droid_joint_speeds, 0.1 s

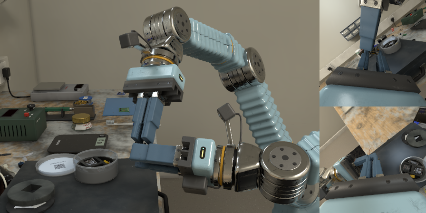R joints 24 8 35 69 -7 66 167, 572 -255 961, 63 32 -71, 31 -94 -15, 8. L joints -57 39 -31 81 115 37 17, 582 -252 926, 45 -89 0, -63 -32 -70, 24. Torso joints 241. Camera 968 149 1181, -70 -65 -29, -68 73 -1

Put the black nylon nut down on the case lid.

[0.03, 0.06, 0.15, -0.08, -0.11, 0.14, -1.59, 1.00, 0.00, 0.00, 0.00, 0.00, 0.00, 0.00, 0.00, 0.86, 0.000]
